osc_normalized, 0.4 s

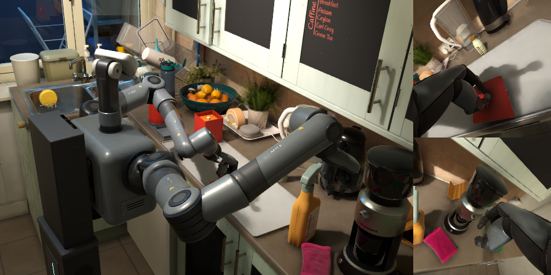R 402 -552 1215, 0 0 -100, 82 -57 0, 8, tips 17 29 123, 25 63 125, 6 44 75, -13 41 66. L 463 -58 956, -1 -1 -100, -100 -5 1, 1, tips 15 -32 123, 24 -55 125, 6 -44 69, -13 -40 61. Base. Camera -444 -1088 1826, 55 70 -45, 80 -60 4

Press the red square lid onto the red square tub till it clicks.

[0.000, 0.000, 0.000, 0.000, 0.000, 0.000, 0.84, 0.000, 0.000, 0.000, 0.000, 0.000, 0.000, 0.000, 0.000, 0.000, 0.000, 0.000, 0.000, 0.131, 0.250, 0.211, 0.000, 0.000, 0.000, 0.99, -0.002, 0.006, 0.000, -0.006, -0.012, 0.000, 0.000, -0.001, -0.024, 0.000, -0.007, -0.012, 0.000, 0.000, 0.000]
